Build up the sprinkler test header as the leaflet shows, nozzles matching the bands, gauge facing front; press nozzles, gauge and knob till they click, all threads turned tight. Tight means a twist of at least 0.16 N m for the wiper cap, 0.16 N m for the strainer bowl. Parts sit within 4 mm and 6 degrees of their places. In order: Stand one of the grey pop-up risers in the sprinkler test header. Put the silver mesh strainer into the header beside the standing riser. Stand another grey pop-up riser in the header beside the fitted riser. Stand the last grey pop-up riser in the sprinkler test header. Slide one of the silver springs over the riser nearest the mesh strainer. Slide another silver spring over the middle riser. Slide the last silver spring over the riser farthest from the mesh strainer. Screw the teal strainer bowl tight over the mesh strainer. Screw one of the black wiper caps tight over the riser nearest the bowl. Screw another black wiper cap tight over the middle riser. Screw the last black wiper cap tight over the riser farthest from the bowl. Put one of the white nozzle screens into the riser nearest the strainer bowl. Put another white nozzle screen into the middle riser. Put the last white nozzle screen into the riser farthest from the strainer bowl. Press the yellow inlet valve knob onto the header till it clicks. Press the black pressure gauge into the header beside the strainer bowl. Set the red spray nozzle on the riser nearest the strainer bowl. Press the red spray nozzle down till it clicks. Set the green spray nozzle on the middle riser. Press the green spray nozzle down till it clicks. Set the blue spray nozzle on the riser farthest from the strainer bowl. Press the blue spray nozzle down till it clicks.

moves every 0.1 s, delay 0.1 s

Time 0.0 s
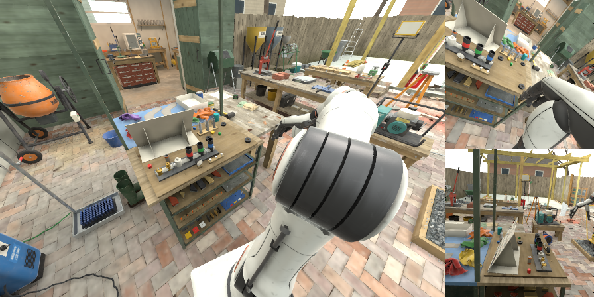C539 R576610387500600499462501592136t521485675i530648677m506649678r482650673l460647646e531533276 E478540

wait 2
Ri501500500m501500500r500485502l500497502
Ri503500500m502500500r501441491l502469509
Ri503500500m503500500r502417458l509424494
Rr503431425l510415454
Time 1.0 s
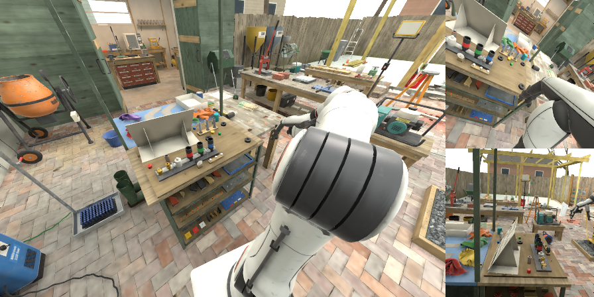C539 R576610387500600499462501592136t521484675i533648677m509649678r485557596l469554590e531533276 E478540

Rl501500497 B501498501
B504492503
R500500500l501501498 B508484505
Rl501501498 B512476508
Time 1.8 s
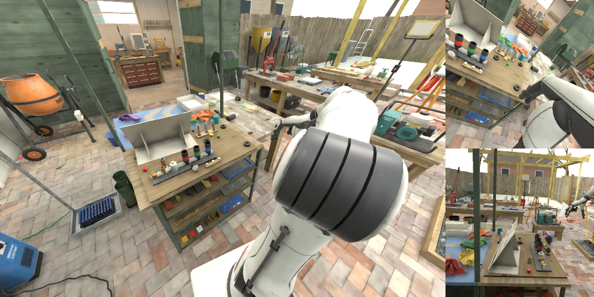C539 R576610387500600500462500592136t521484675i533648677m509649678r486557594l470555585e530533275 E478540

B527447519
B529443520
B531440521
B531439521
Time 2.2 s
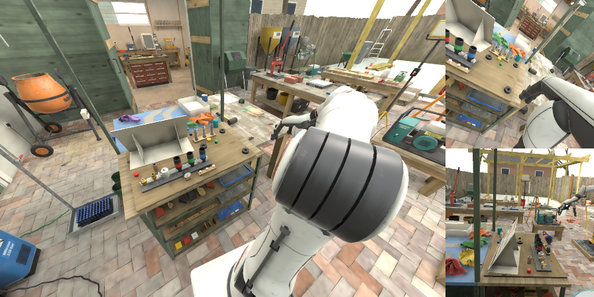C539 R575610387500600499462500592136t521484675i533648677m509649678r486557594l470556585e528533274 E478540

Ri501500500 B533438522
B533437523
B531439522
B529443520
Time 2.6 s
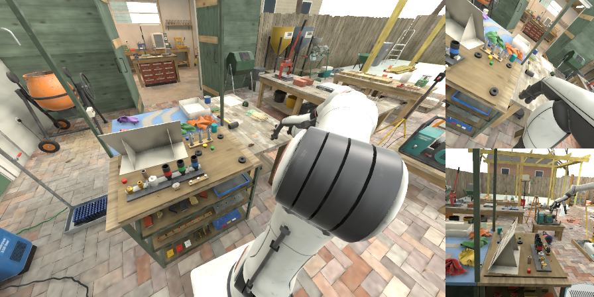C539 R575610387500600499462501592136t521484675i534648677m509649678r486557594l470556585e529533273 E478540

B528445519
B526450518
B523455516
B520461514
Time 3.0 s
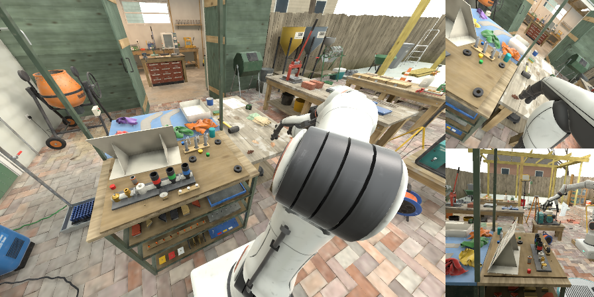C539 R575610387500600499462501592136t521484675i534648677m509649678r486557594l470556585e529533274 E478540

B517467512
B513474509
B509481507
B505489504
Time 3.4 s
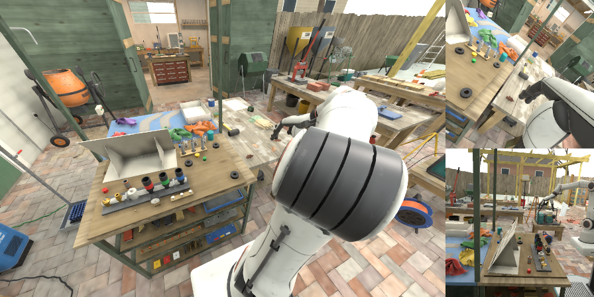C539 R575610386500600499462501592136t521484675i534648677m509649678r486557594l470556585e530533275 E478540

hold
hold
hold
E512500
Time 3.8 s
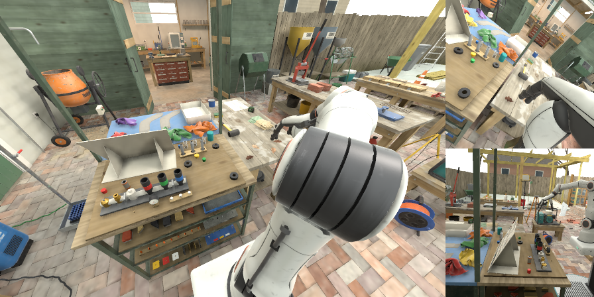C539 R576610387500600499462501592136t521484675i534648677m509649678r486557594l470556585e531533276 E478540

E539500
E570500
E592500
E595500
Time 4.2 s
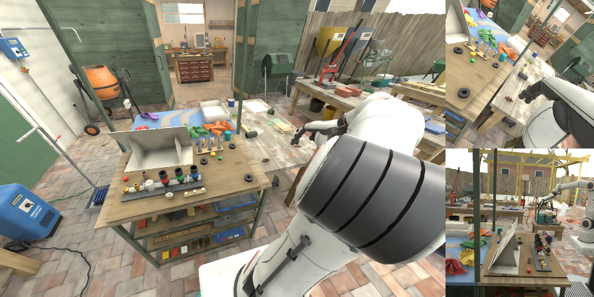C539 R603610371500600499479501598136t521484675i534648677m509649678r486557594l470556585e540533270 E488540

E575500
hold
hold
hold
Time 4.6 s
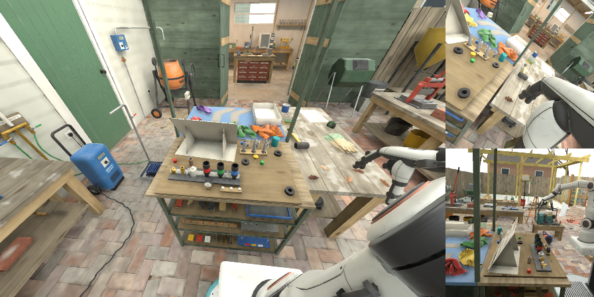C539 R641610334500600499509501600136t521484675i534648677m509649678r486557594l470556585e551533257 E506540

hold
hold
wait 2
R494497507500501501500t500505501i500492501m500495500
R488494517500502503500t500510501i500486501m500489500
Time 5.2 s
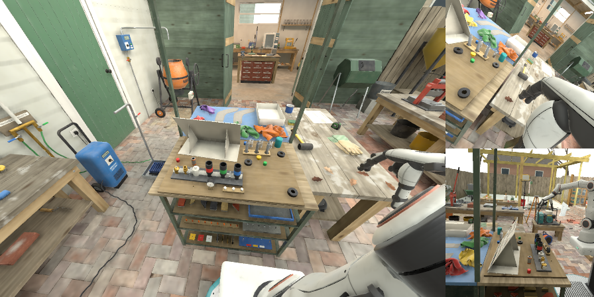C539 R643610332500600499511501599136t521484675i534648677m509649678r486557594l470556585e551533256 E506540

R481490528499503504500t500511501i500487500m500488500
R476488536499504506500t500513500i500489500m500488500
R472486542499506508500t500512500i500488500m500488500
R472486543499507509500t500512500i500487500m500488500
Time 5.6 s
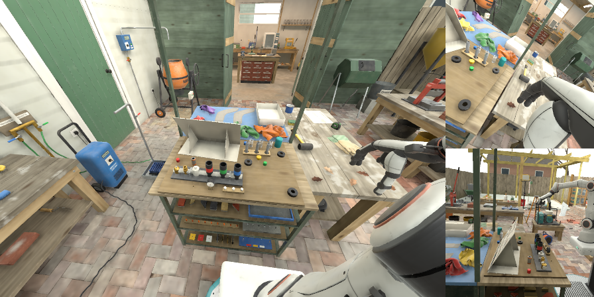C539 R635606343493600498515503599115t522498677i534632678m509636678r486557594l470556585e551533257 E506540

R472485544499508510500t500513500i500488500m500488500
R471485544500509511500t500512500i500488500m500488500
R472486543500509512500t500511500i500488500m500488500
R472486543499510513500t500510500i500488500m500488500
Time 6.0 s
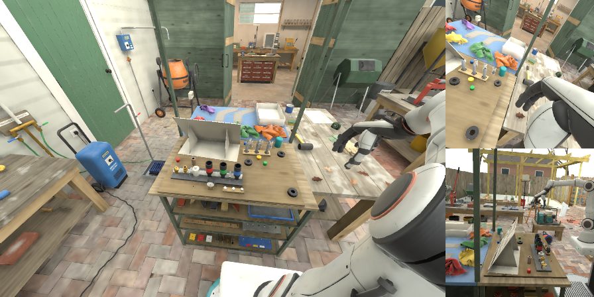C539 R622600362478597497526509596082t522514677i534616678m509620678r486557594l470556585e554534262 E506540

R472486543499510513500t500510500i500488500m500488500
R471486543499510513500t500509500i500489500m500488500
R472487542500510513500t500509500i500495500m500488500
R472487542500511514500t500510500i500496500m500495500
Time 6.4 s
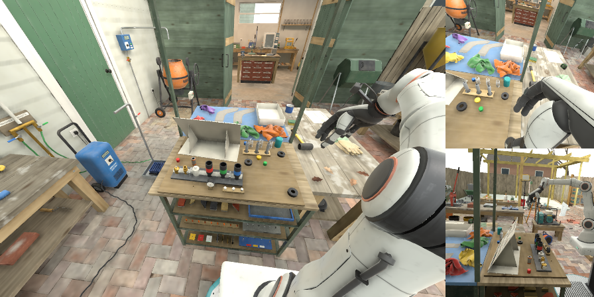C539 R608594381459591498538519591054t522526677i534600678m509604678r486557594l470556585e559536271 E506540

R472487542499511514500t500499500
R472487542499511513500t501511498i499492499m500494498r500500498l500500498
R471487543499511514500t500501500i500499500m500498500r499500500l500500499
R471487542500510513500t500504500i500502500
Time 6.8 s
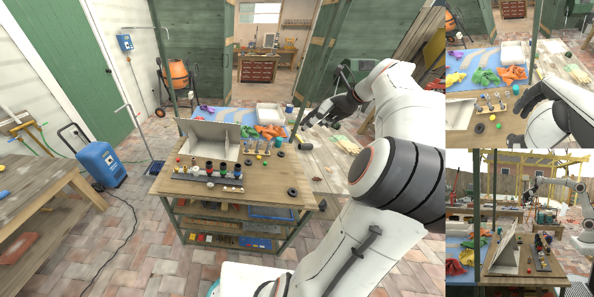C539 R595588401442581504547530583042t522533676i534595678m509597678r486557593l470556585e563540282 E506540

R471488542500510513500t500512498i499496499m500495499r500500499l501500499
R471487542499510513500t499501500i500501500m500501500r500500501l501500501
R471488542499509512500
R471489541500508510500i501504501l500500501
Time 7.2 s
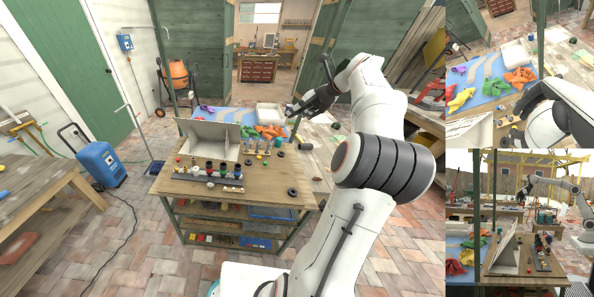C539 R582583420429569511552542574027t522543675i533592677m509593677r486557593l470556584e565546294 E506540

R471489540500507509500
R472489540500507508500
R476493534500506507500
R481495527501504505500
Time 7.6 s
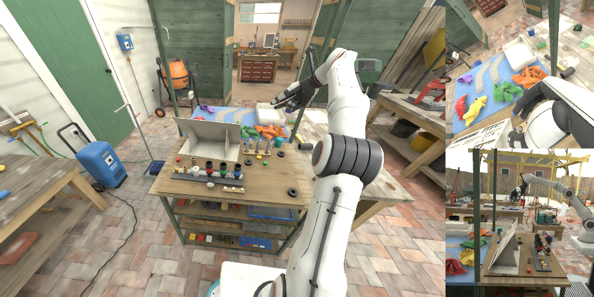C539 R569578438422560518554550568038t521537676i534596678m509596678r486557594l470555585e566556308 E506540

R488498518501502503500
R493500510501501502500
hold
R500499500
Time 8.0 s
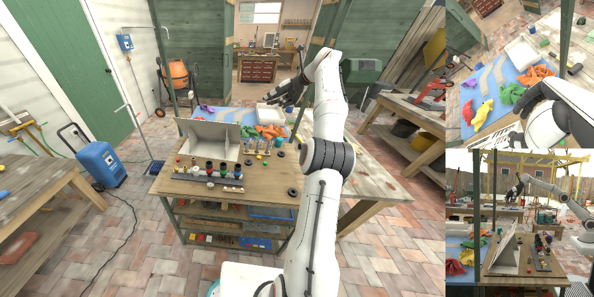C539 R562578448420556521554553566038t521537676i534596678m509596678r486557594l470555585e566564317 E506540

hold
hold
hold
hold
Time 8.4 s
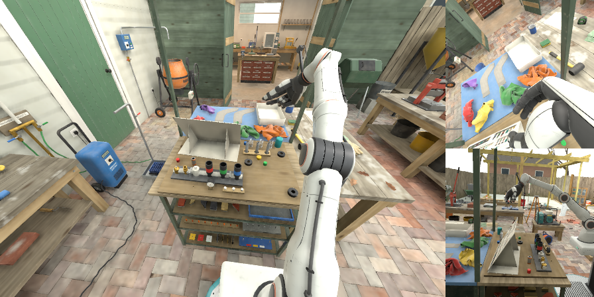C539 R562578448419555521554553566038t521537676i534596678m509596678r486557594l470555585e566564317 E506540

R500498498
hold
R500498498
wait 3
R499507498500499498500i500499500
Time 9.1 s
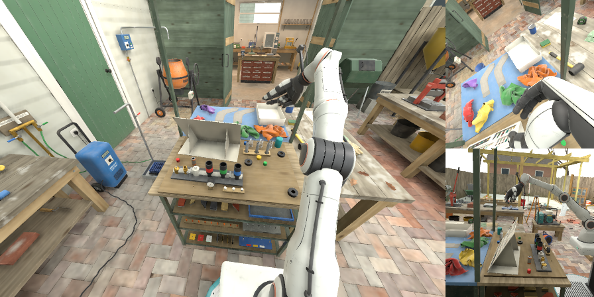C539 R562577448419555521554553566038t521537676i534596678m509596678r486557594l470555585e566564317 E506540

R499516498501497495500t501512497i499493498m500495498r500500498l500500498
R498524498502494491500t500502500i500497499m500498500r501500500l501500500
R498529498502493487500t501508499i499495499m500496499r500500499l501500499
R497530498501492485500t502522493i498488497m500489496r500501497l501501497
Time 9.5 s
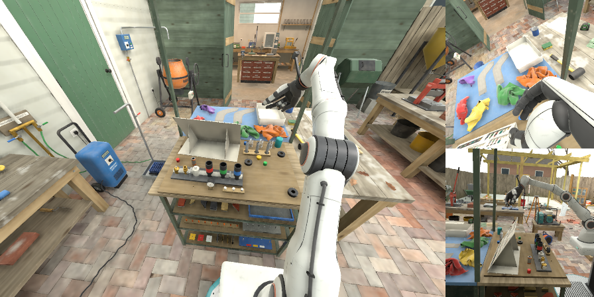C539 R562586447424563517554546570028t521543675i533591677m509594677r486557593l470555584e564561314 E506540

R497528498501491485500t500501500i500501500m500499500r499500500l500500501
R497526499502491484500t499490503i501506502m500503502r500500502
R497525498502491484500
R496524498502491484500
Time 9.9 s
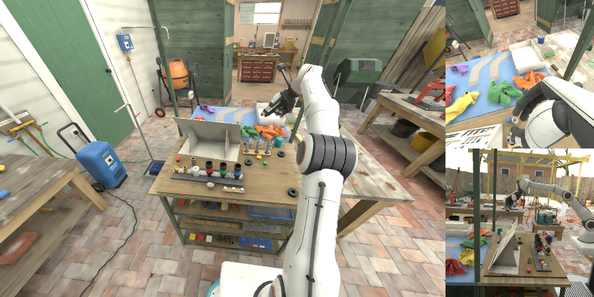C539 R562599447438578509553532579026t521544676i533592678m509592677r486557593l470555585e560558313 E506540

R497524498502491485500
R497523498502491485500
R496523498502491485500
R496524498502491484500
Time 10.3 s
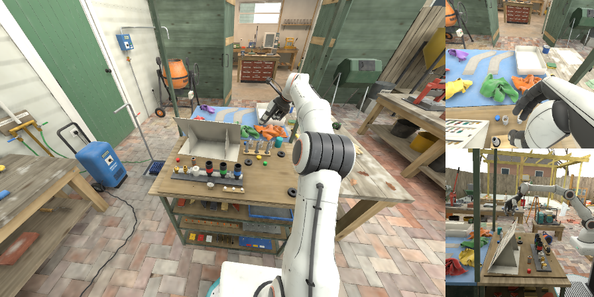C539 R561611446457590504546519587031t521540677i533593678m509593678r486557594l470555585e557555311 E506540

R496525498502491484500
R496526497502491485500
R496527497503491485500
R497529497503491485500
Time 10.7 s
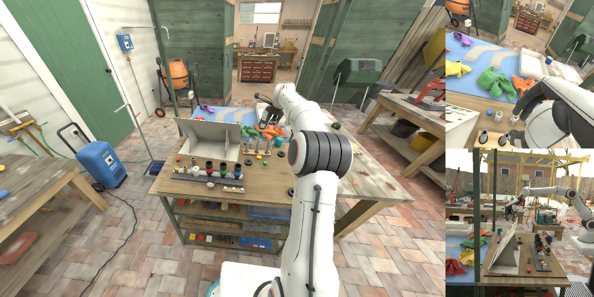C539 R561623445479598502536506593031t521540677i533593678m509593678r486557594l470555585e553553309 E506540

R496532497502492486500
R497530497501493489500
R497525497501495491500
R499518498501497495500
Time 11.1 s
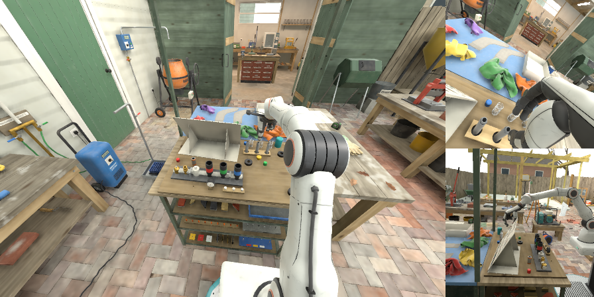C539 R560637444497600503525498597031t521540677i533593678m509593678r486557594l470555585e549552308 E506540

R500511498501499498500
hold
R500500499
hold
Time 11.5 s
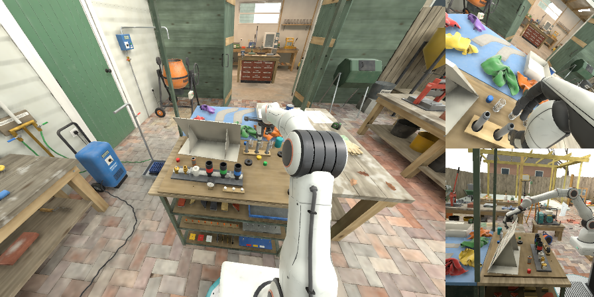C539 R560641444501600504523496597031t521540677i533593678m509593678r486557594l470555585e549552308 E506540

hold
R499506498
R499513498
R499519498
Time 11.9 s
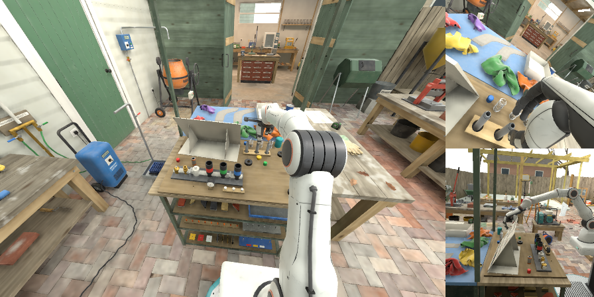C539 R560643444501600504523496597031t521540677i533593678m509593678r486557594l470555585e549552308 E506540

R500519499
R500516499
R501509499
R501503498
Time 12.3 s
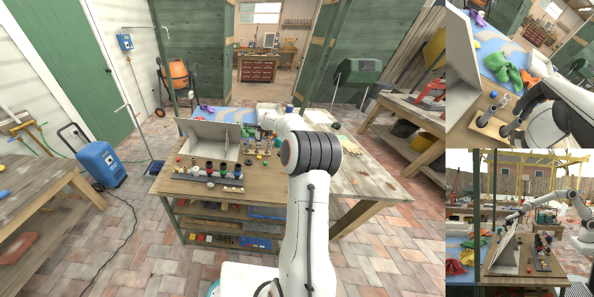C539 R560651444501600503523497597031t521540677i533593678m509593678r486557594l470555585e549554310 E506540

hold
hold
hold
R500499500t500504500i500496500m500498500
Rt500507500i500494500m500496500
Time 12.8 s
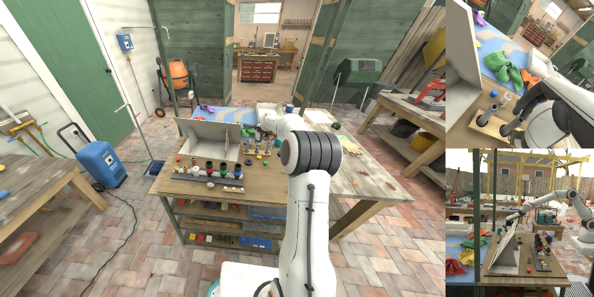C539 R560651444501600504523496597031t521540677i533593678m509593678r486557594l470555585e549554310 E506540

R500500499i500494500
Rt500505500i500494500m500496501
Rt500505500i500494500m500496501
Rt500505500i500494500m500495500
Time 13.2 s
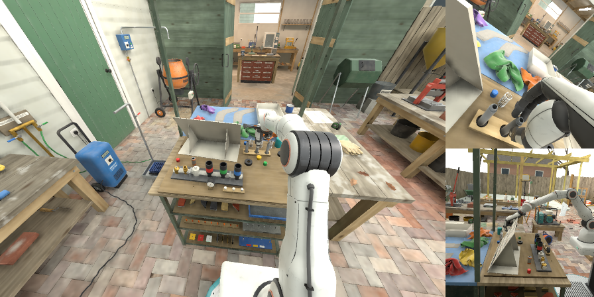C539 R560652444501600504523496597017t521548677i534585678m509588678r486557594l470555585e549554310 E506540

Rt500505500i500494500m500494500
Rt500501500i500498500m500494500
Rt500504499i500497499m500498499l500500499
R500498499t501509497i499496498m500498498r500500497l500500497
